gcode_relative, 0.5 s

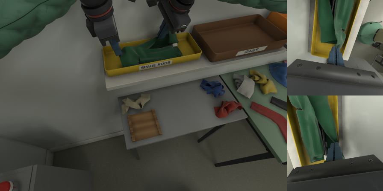R 849 57 441, 33 21 -92, 91 19 37, 2. L 780 226 458, 6 -15 -99, -100 -3 -5, 2. Base. Camera 417 211 748, 52 -9 -85, -21 -98 -3

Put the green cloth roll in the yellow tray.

T1 G91 G1 X9.0 Y1.3 Z12.3 A1.3 B-5.2 C-7.3 S3.4
T2 G91 G1 X-7.8 Y-0.5 Z0.8 A-0.6 B0.9 C-0.5 S2.2
